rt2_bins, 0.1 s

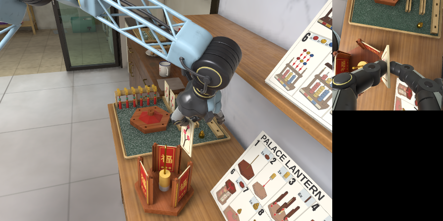R 651 -442 1092, 26 40 -88, 91 -40 9, 0, tips 0 -11 175, 30 105 172, 0 9 177, -30 98 176. Base. Camera 174 -806 1533, 59 57 -57, 71 -70 3

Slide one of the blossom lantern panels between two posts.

0 127 129 125 126 127 128 255 128 128 128 128 128 128 128 128 128 128 128 128 128 128 128
